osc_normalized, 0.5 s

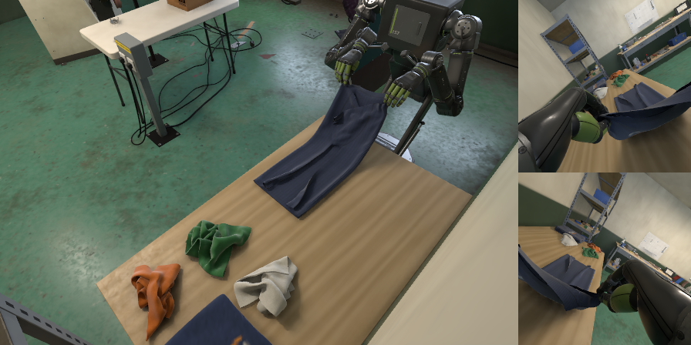R 484 -36 1039, 47 15 -87, 88 -1 48, 0, tips 13 46 123, 21 54 127, 3 46 123, -12 47 121, -28 49 109. L 484 174 1042, 47 -14 -87, -88 1 -48, 0, tips 17 -47 121, 21 -58 125, 4 -55 125, -13 -52 122, -28 -54 109. Base. Camera 1560 608 1849, -42 -50 -76, -73 69 -5

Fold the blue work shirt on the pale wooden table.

[0.012, -0.001, -0.006, 0.000, 0.007, 0.001, 1.00, 0.000, 0.000, 0.000, 0.000, 0.000, 0.000, 0.000, 0.000, 0.000, 0.000, 0.000, 0.000, 0.000, 0.000, 0.000, 0.012, 0.000, -0.006, 0.000, 0.000, 0.000, 1.00, 0.000, 0.000, 0.000, 0.000, 0.000, 0.000, 0.000, 0.000, 0.000, 0.000, 0.000, 0.000, 0.000, 0.000, 0.000, -0.211, -0.001, 0.000]
